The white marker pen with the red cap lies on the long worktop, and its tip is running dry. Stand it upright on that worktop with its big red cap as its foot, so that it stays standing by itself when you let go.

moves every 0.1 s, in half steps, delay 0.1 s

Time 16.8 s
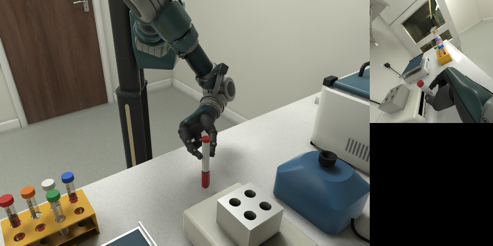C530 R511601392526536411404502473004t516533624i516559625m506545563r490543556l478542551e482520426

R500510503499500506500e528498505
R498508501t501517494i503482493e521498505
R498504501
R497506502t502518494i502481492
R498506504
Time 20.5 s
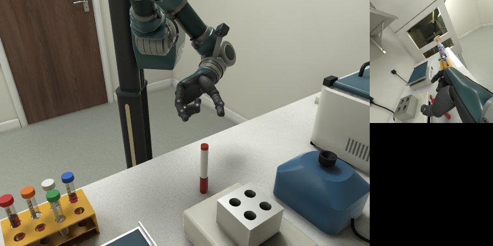C530 R510577398525537411404499472042t515507624i515586625m506543574r490540566l478539560e472503440

R497440510e451490520
R499468506
R500490503
R500500500500500500500
hold
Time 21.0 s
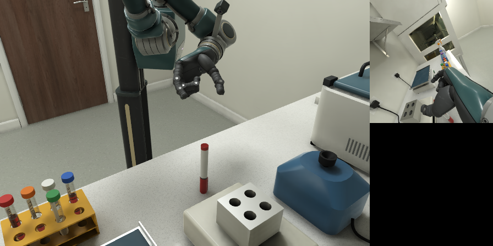C530 R510567398525537411404498472042t515507624i515586625m506543574r490540566l478539560e461500444

hold
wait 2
R498498504
hold
R498498504
hold
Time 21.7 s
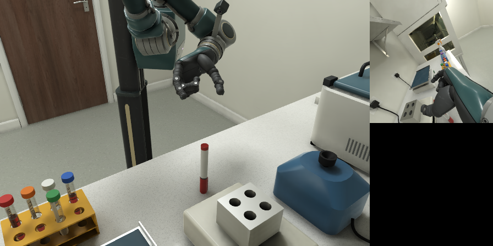C530 R509567398525537411404498472042t515507624i515586625m506543574r490540566l478539560e461500444

hold
hold
hold
hold
hold
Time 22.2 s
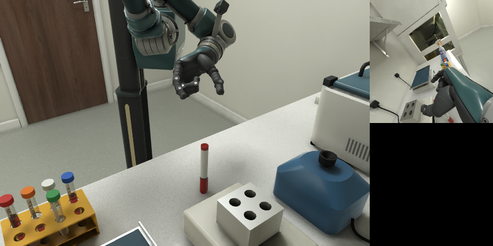C530 R509567399525537411404499472042t515507624i515586625m506543574r490540566l478539560e461500444

hold
hold
hold
hold
hold
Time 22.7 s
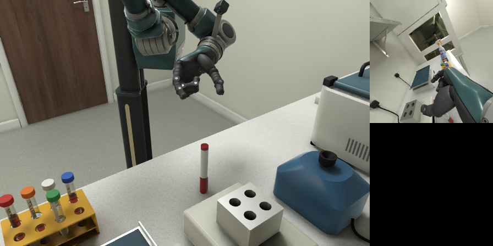C530 R509567399525537411404499472042t515507624i515586625m506543574r490540566l478539560e461500444

done
